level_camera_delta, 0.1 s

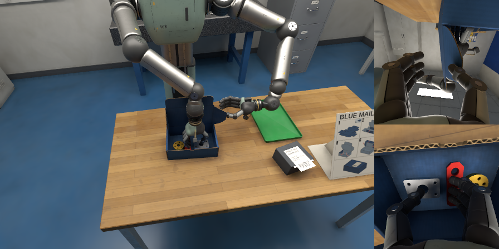R 4 837 672, -1 100 -1, -100 -2 -5, 49, tips 0 -34 145, 23 33 146, 0 32 146, -23 33 146. L 150 707 768, -99 9 -6, 6 -1 -100, 49, tips 0 34 144, 23 -34 147, 0 -34 147, -23 -34 147. Base. Camera 869, -3 72 69, 100 4 0

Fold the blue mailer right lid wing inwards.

R501508500500500498502t500500500i500501501m500502501r500501501 L484499481500500500503t500502500i500500501m500500500r500499500 B500500500
